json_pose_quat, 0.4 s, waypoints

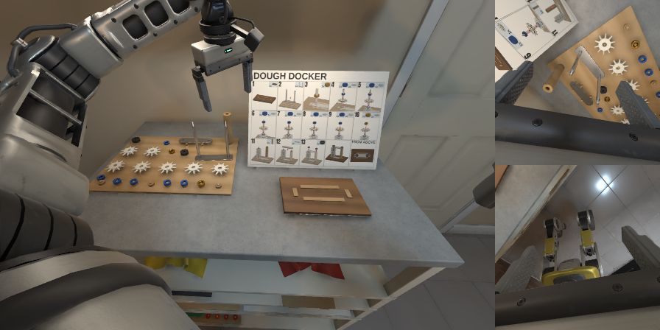R 319 -121 288, 0 0 -100, 0 -100 0, 110. L 459 352 245, 18 6 -98, -94 29 -16, 110. Base. Head 35 40. Camera 110 49 408, 63 44 -64, 57 -82 0
{"right": {"position": [0.319, -0.121, 0.288], "rotation": [0.000, -1.000, 0.000, 0.000], "gripper": 0.110}, "left": {"position": [0.459, 0.352, 0.245], "rotation": [0.092, -0.595, 0.798, -0.029], "gripper": 0.110}, "base": [0.000, 0.000, 0.000], "head": [0.612, 0.697]}

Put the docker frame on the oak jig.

{"left": {"position": [0.446, 0.394, 0.242], "rotation": [0.119, -0.815, 0.562, -0.076]}, "base": [0.000, 0.000, -0.001]}
